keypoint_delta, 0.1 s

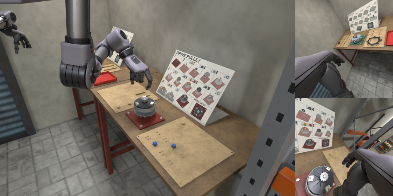R -31 387 799, 0 100 1, 86 0 -52, 70, tips 15 4 125, 24 89 125, 5 89 125, -11 40 66, -27 38 59. L -776 334 1184, 0 100 0, -6 0 -100, 96, tips 15 12 123, 26 -105 124, 5 -106 125, -16 -106 122, -40 -102 103. Base. Camera 594, 0 50 87, 100 0 0

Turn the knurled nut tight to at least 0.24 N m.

done
